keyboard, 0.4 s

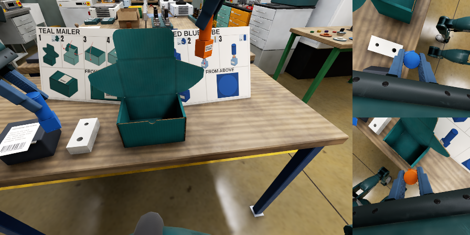R 57 56 361, -39 90 20, 45 -1 89, 24. L -295 190 278, 44 89 11, 24 1 -97, 28. Base. Camera 407, 0 65 76, 100 0 0

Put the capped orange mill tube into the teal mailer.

R> d25 f50 w12 e15 x23 L> d48 r8 w28 q16 x27
